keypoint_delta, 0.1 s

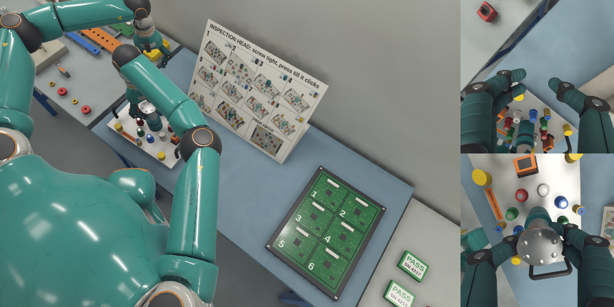R -240 787 519, 0 100 1, 70 -1 72, 26, tips 0 -21 144, 12 23 146, -12 22 146. L -243 794 718, 1 100 0, 99 -1 13, 30, tips 0 24 145, 12 -23 146, -12 -23 146. Base. Camera 897, 2 90 43, 100 -2 0

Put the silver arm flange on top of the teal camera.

R499506500501500521495500477t500525489i500477492m500478492 L500500500496500500505500501t500499500i500500500m500501500 B500500500
